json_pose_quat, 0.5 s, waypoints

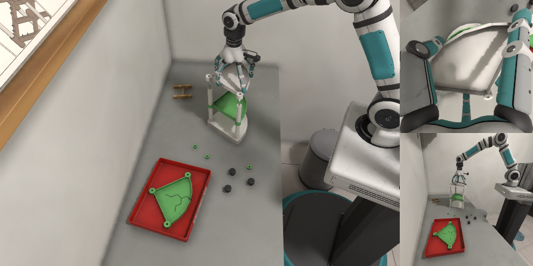R 612 -98 323, 0 0 -100, 87 49 0, 129, tips 0 -74 147, 106 -35 135, 43 59 147, -42 58 147, -105 -34 136. Base. Camera 233 787 1110, 34 -54 -77, -88 -48 -5
{"arm": {"position": [0.612, -0.098, 0.323], "rotation": [0.003, -0.503, -0.864, -0.001], "gripper": 0.129, "thumb": [0.000, -0.074, 0.147], "index": [0.106, -0.035, 0.135], "middle": [0.043, 0.059, 0.147], "ring": [-0.042, 0.058, 0.147], "little": [-0.105, -0.034, 0.136]}, "base": [0.000, 0.000, 0.000]}

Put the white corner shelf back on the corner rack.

{"arm": {"position": [0.623, -0.120, 0.322], "rotation": [-0.001, -0.503, -0.864, 0.001], "gripper": 0.114, "thumb": [0.000, -0.042, 0.145], "index": [0.100, -0.033, 0.140], "middle": [0.023, 0.033, 0.145], "ring": [-0.022, 0.033, 0.145], "little": [-0.100, -0.033, 0.140]}}
